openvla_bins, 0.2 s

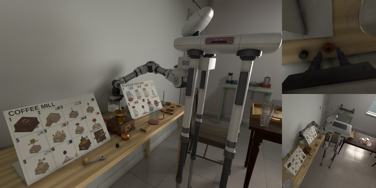R -229 128 1341, -8 96 26, -55 17 -81, 47. Base. Camera 490, 3 -97 -24

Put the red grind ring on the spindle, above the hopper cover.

128 136 129 128 128 128 110 128 128 128
